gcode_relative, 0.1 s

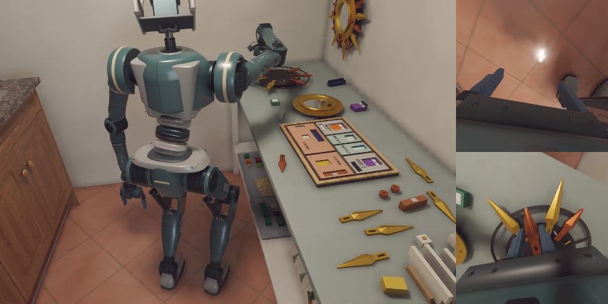R 627 -223 903, 0 0 -100, 53 85 1, 29. L 95 375 294, -1 1 -100, 0 -100 -1, 110. Base. Camera -1056 -541 1532, 79 25 -56, 28 -96 -4

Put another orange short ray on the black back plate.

T1 G91 G1 X0.0 Y0.0 Z0.0 A0.0 B0.0 C0.0 S18.6
M100 (base) -1.0 -0.4 0.0
